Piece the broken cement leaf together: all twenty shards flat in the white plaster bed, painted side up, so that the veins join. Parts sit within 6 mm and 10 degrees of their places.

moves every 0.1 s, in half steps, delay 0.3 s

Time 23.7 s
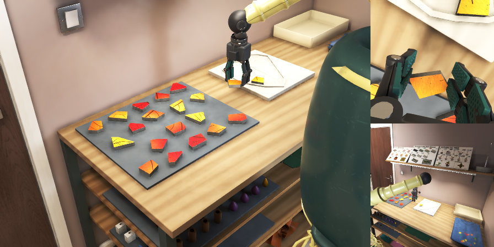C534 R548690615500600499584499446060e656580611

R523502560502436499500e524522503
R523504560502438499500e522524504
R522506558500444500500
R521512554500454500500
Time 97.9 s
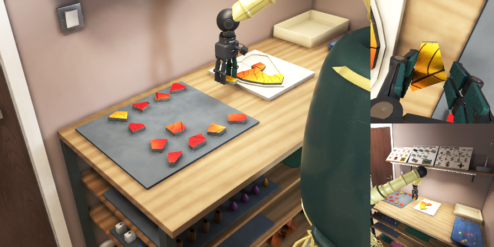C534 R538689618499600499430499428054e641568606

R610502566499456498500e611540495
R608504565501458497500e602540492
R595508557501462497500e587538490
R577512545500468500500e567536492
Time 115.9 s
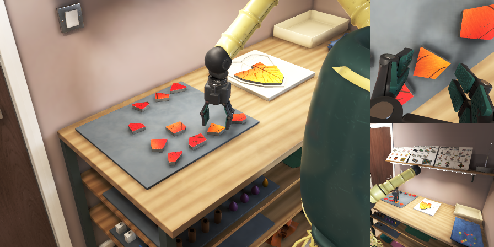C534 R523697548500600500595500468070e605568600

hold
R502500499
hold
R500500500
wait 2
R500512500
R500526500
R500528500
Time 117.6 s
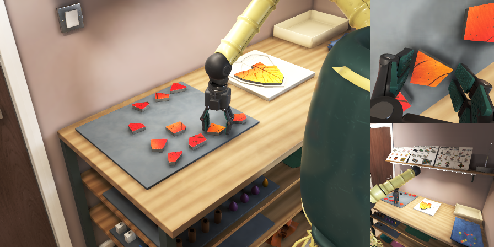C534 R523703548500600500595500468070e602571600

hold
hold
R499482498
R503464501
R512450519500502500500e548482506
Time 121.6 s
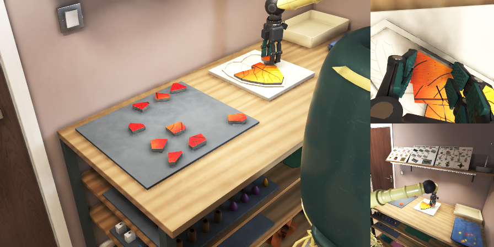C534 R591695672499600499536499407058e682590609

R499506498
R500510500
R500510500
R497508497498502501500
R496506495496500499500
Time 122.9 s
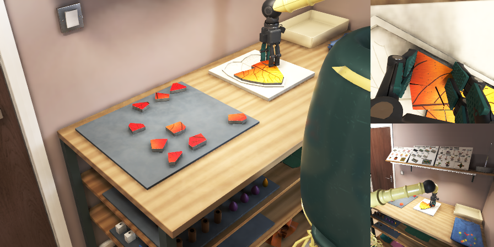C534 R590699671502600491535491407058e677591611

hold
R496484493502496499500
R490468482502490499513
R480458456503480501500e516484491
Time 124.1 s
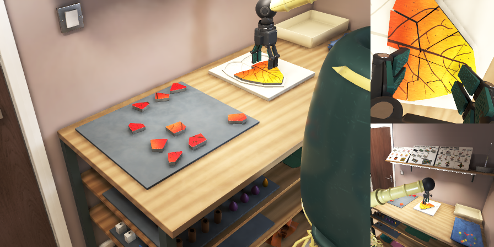C534 R580690648503600495561494421080e680585608

R448500378499468503500e453478502
R446498379499466503500e446476502
R448500378499466503500e435476501
R446498379499468503500e427476500
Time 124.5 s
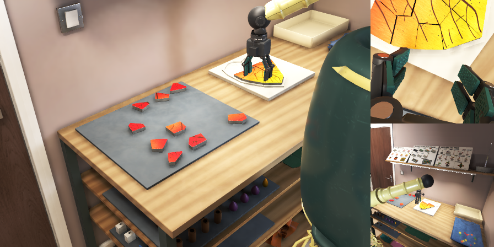C534 R567690618503600498580496441080e673579608

R446500379499468503500e420478499
R446504380499466504500e413482497
R450508384499466504500e408484495
R456516398499470503500e413492495
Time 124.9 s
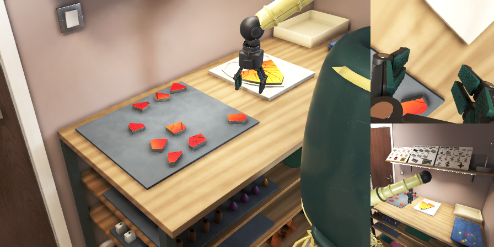C534 R557690596503600499591497460080e658573608

R465524419499476503500e424502496
R478528450499486503500
R489530476499492503500
R495518491
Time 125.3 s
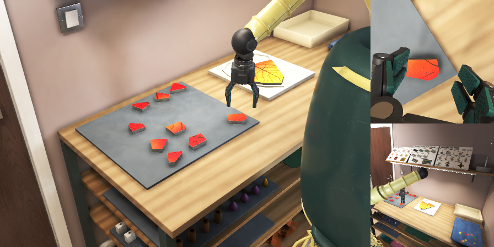C534 R545692568501600500599499486080e639570607

R497508497498500501500
hold
hold
hold
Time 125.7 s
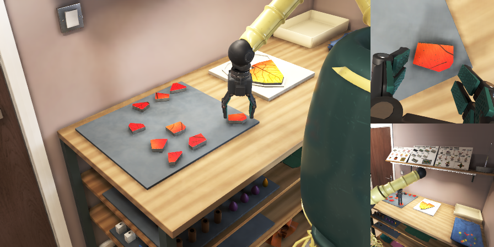C534 R542697561500600500600500494080e630571607

hold
R500500500
R501500502
hold
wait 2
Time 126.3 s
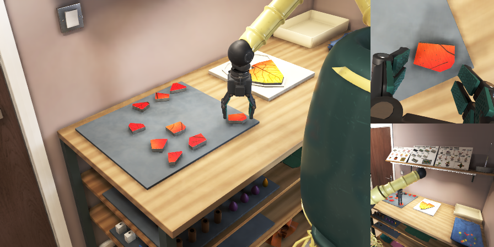C534 R542697561500600499600500493080e630571607

R499514498
R502526499
R502530499
R499522498e489516505
R499512498
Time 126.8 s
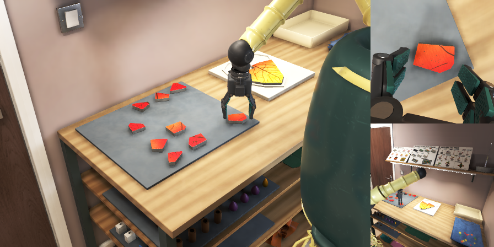C534 R542698561500600499600500493080e630572607

hold
hold
R499500498500498500479
hold
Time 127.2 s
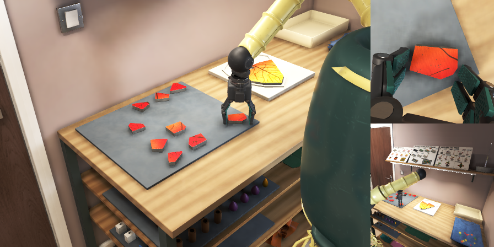C534 R542704561500600499600500493080e627575608

R500500500
hold
hold
hold
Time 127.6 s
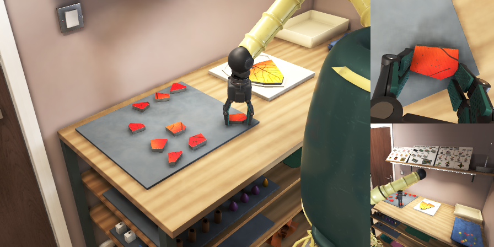C534 R542704561500600499600500494067e627575608

R500482500
R501464504500502500500
R506450519500508500500e538480495
R513448542499518498500e558484499
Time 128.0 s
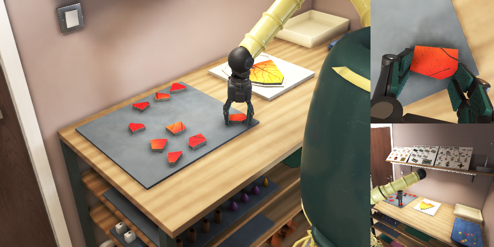C534 R542704561500600499600500494067e628575608

R522458571499536498500e573492500
R530474591502554499500e578498501
R531486599502566499500e574504502
R531494601502568499500
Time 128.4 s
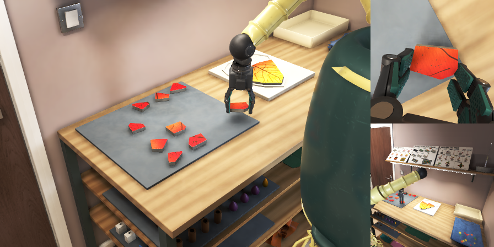C534 R544693568500600499599500484067e636571607

R534500603501570497500
R534498603502570499500e554506498
R531498601502570499500e548510500
R531500601502572499500e537508499
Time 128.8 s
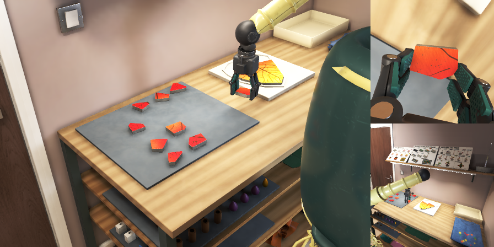C534 R551690589500600499580499440067e652571608

R532502603501572497500e531506499
R534500603501570497500e527506498
R533500601502570499500e522506497
R533500601504570499500e516506499
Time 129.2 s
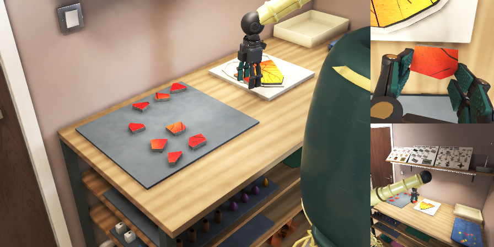C534 R559690612499600499537499407067e663573608

R533500601501570497500
R532498603501570497500
R531498601502570499500e499506503
R533498601502570499500e497508503
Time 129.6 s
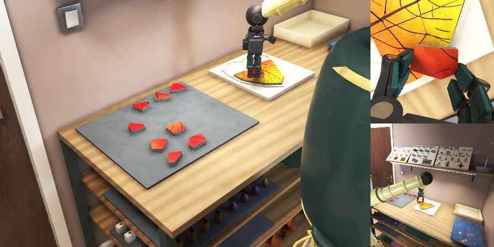C534 R566690634500600499485499401067e669575607

R533500601502570499500e491508505
R531500601502570499500e483508507
R533502601501570497500e480510508
R533504599501568497500e474514510
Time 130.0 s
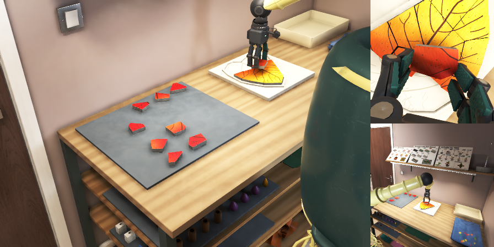C534 R573690656499600499437499423067e669577608

R530508589504560499500e474516510
R524512576504550499500
R515518550502532499500
R508520525502516499500
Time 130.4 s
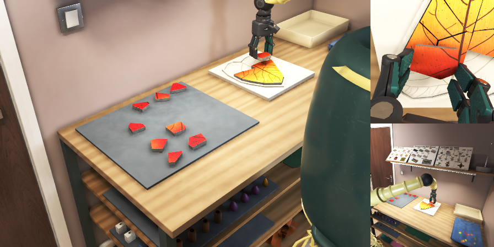C534 R581691678500600498407499464067e665580610

R502512508
R501502502
hold
hold
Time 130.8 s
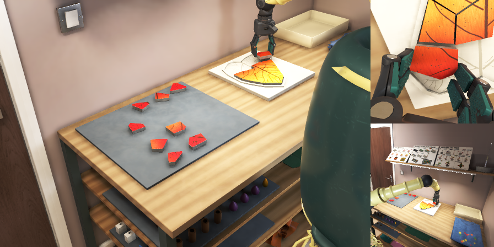C534 R584695688500600499401500485067e660583612

hold
hold
R499496496
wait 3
R499500498
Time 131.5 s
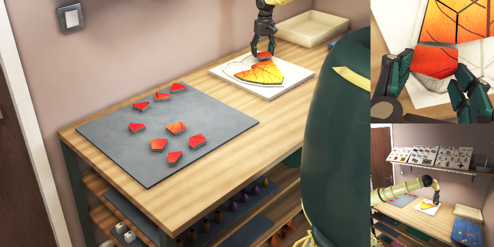C534 R584695688500600499401500484067e660583612

R499500498503502501500
R499502498
R499502498
R499506498
R499510498
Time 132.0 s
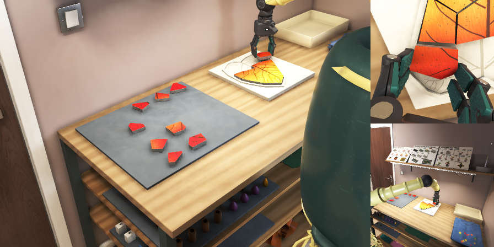C534 R584696688500600500401500485067e660583612

R501510496
R502508493
R500510494
R499512498
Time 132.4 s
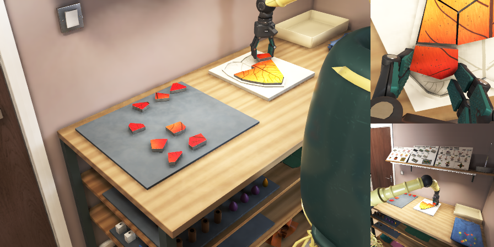C534 R584698688499600500401500485067e660584612

R500508500
R499502498500500500510
R499498498500500500509
R499498498
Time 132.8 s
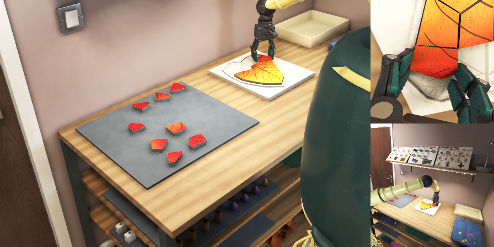C534 R584701687500600500401500485067e659585613

hold
hold
hold
R499480496
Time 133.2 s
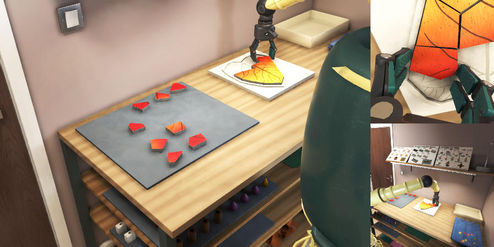C534 R584701687500600500401500485076e659585613

R495464491502498499500e513484494
R482454468502492499500e515474489
R470456442500486500486e512466486
R453464414500478500500e505462484
R443476396498472501500e497462484
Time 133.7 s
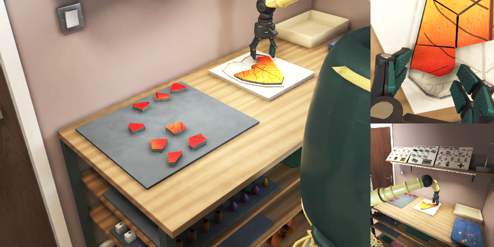C534 R584698687499600501401500485076e661583612

R437488385497470499500e490466486
R437494383497472499500e484472490
R437498383500472500500e476474491
R437498383498470501500e470474490
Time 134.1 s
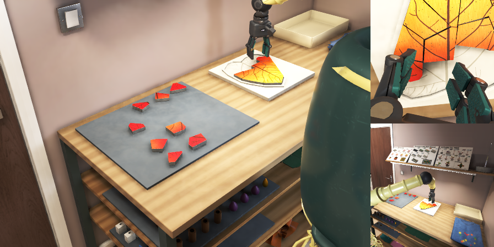C534 R576690673499600501404500472062e662575608

R437498383498470501500e462474491
R437498383498472501500e458476492
R437498383498472501500e451480492
R437500383498470501500e445480492
